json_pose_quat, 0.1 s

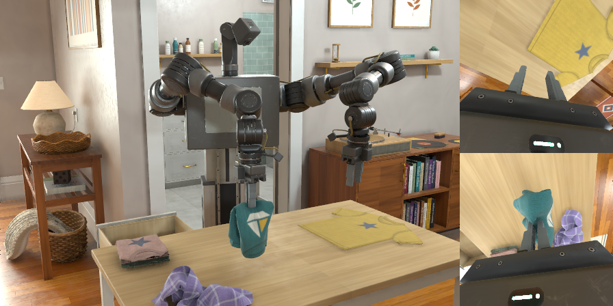R 585 -19 1012, 3 1 -100, 97 25 3, 7. L 484 336 1034, -9 -3 -100, -63 78 3, 41. Base. Camera 1910 -262 1445, -97 13 -21, 14 99 -1
{"right": {"position": [0.585, -0.019, 1.012], "rotation": [0.010, 0.611, 0.791, 0.011], "gripper": 0.007}, "left": {"position": [0.484, 0.336, 1.034], "rotation": [0.045, 0.334, -0.942, -0.002], "gripper": 0.041}, "base": [0.000, 0.000, 0.000]}

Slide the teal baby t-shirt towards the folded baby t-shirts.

{"right": {"position": [0.567, -0.024, 0.998], "rotation": [0.028, 0.612, 0.790, 0.035]}, "left": {"position": [0.483, 0.335, 1.034]}}
